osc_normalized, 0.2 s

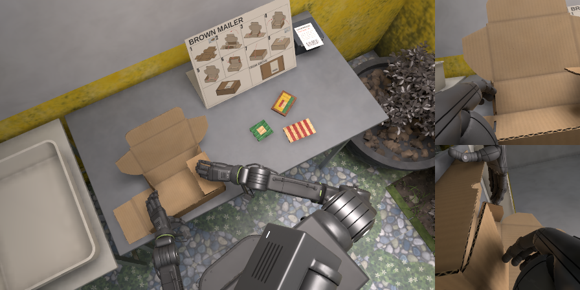R 449 -98 867, 67 -2 -74, 41 85 34, 56, tips 13 4 104, 18 69 106, 3 75 105, -11 75 102, -23 75 92. L 437 80 824, 29 -58 -76, -95 -10 -29, 81, tips 13 31 89, 16 -110 89, 5 -108 92, -11 -111 87, -26 -105 69. Base. Camera 145 100 2050, 28 -22 -93, -62 -78 0

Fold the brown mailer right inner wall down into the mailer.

[0.003, 0.001, -0.001, 0.000, 0.000, 0.000, -0.42, 0.000, 0.000, 0.000, 0.004, 0.019, 0.001, 0.000, 0.000, 0.000, 0.000, 0.000, 0.000, 0.000, 0.000, 0.000, 0.003, 0.001, -0.002, 0.000, 0.000, 0.000, -1.00, 0.000, 0.000, 0.000, 0.009, 0.004, 0.005, -0.005, -0.020, -0.009, 0.000, 0.000, 0.000, 0.000, 0.000, 0.000, 0.000, 0.000, 0.000]
